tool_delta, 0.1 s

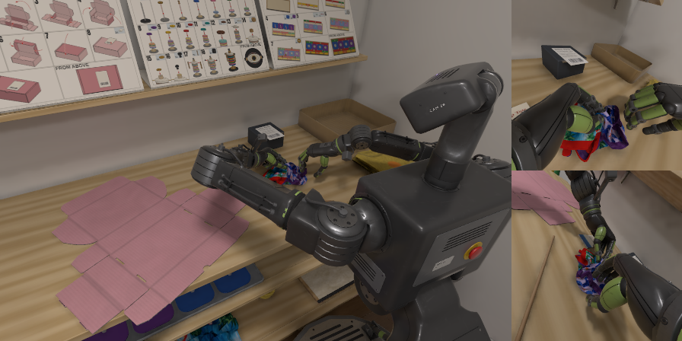R 211 658 955, -21 97 8, -90 -22 37, 35, tips 15 21 124, 21 72 125, 4 72 125, -13 73 122, -27 75 110. L 121 662 994, 82 57 2, 3 0 -100, 0, tips 16 -41 123, 24 -52 126, 6 -49 123, -9 -37 59, -21 -38 54. Base. Camera 1466, 1 57 82, 100 -2 0

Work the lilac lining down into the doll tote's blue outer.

R498504502500500500486t501509498i500495499m500499500r500498500l500498500 L500500500500500500501t506461476i493522488m499517489r500500500l501500500
